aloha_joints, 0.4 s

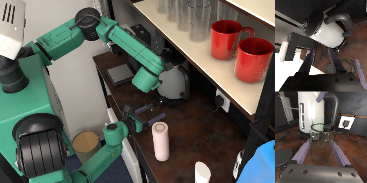R joints -12 -5 -34 81 -110 -18 -77, 474 88 52, 93 30 -21, 31 -95 0, 68. L joints 104 14 -112 87 -118 104 73, 507 137 195, 45 66 -60, 25 -74 -62, 47. Torso joints 823. Camera 196 -606 864, 21 70 -68, 91 -39 -12
[1.823, 0.250, -1.951, 1.512, -2.059, 1.816, 1.268, 0.59, -0.213, -0.093, -0.600, 1.422, -1.925, -0.316, -1.341, 0.85, 0.823]

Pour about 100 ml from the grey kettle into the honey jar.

[1.858, 0.156, -2.033, 1.535, -2.152, 1.798, 1.092, 0.59, -0.214, -0.094, -0.599, 1.423, -1.924, -0.315, -1.343, 0.72, 0.823]
